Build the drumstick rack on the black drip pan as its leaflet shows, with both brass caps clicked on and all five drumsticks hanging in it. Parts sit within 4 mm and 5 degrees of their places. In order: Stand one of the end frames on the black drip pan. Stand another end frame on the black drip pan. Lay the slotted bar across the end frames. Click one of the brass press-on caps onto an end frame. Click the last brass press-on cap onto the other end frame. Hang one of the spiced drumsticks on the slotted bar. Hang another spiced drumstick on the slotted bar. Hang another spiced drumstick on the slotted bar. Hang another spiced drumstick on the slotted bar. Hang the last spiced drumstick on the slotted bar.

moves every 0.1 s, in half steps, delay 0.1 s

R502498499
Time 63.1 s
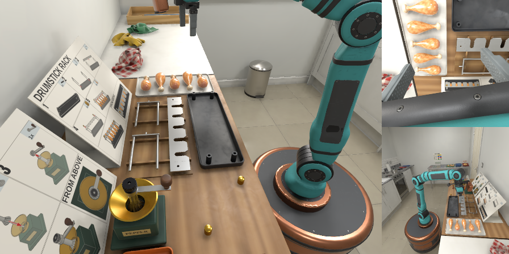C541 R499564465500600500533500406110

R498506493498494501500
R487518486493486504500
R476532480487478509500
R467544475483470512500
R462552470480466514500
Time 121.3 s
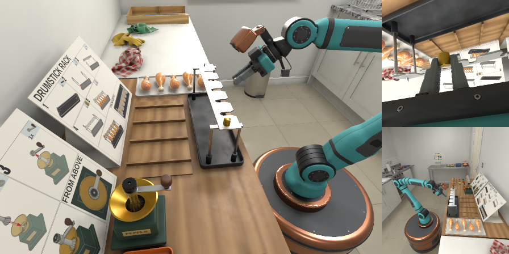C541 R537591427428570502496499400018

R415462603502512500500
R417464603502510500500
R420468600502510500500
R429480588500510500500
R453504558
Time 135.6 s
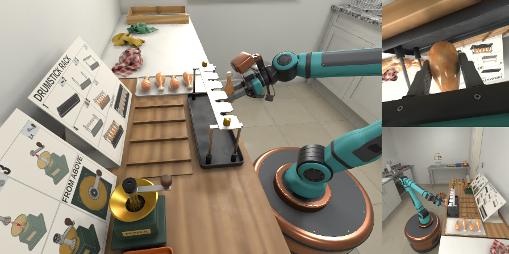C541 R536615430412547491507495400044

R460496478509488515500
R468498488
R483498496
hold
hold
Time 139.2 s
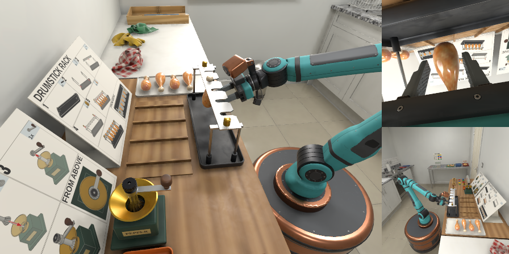C541 R529614427410541488513501401054

R520498503
hold
hold
hold
R511484513497510497500
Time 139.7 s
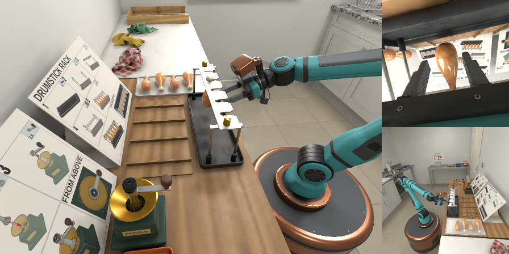C541 R532613427410542488513501401054

R523468524496518493500
R538450536492530490500
R543440543491536487500
R539436553489540487500
R526436560489542485500
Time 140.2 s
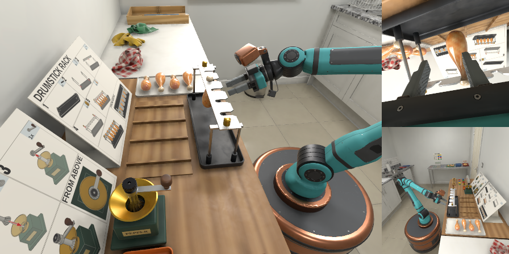C541 R539605433412547502496495400054

R510440570489542485500
R495442577489542485503
R480444584489542485500
R464448586489542485504
R449450592489542485500
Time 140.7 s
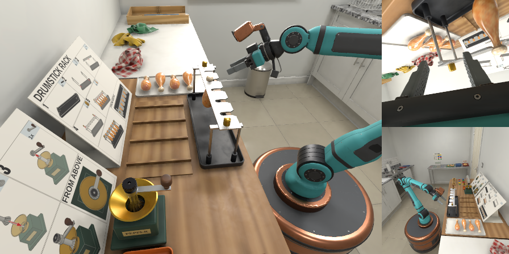C541 R538591451423559525462489408058

R435454595489542485500
R425458597491540487500
R418464597491538487504
R417468595493536488500
R415474594491536487500
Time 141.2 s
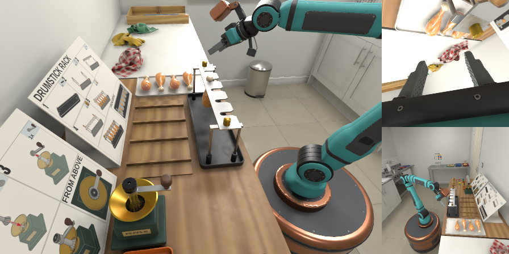C541 R524583469438568539438487423062

R416482593491536487500
R416492593491538487503
R421508588491540485500
R431524580491540485500
R445552567489540485500
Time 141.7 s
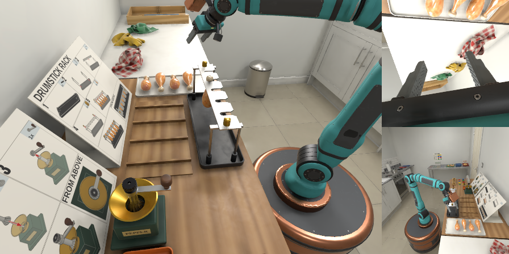C541 R504582491461578549416490447065

R458576554491540487500
R475602535491538487500
R489616520493536488500
R502622511493532488500
R504616507492528490500
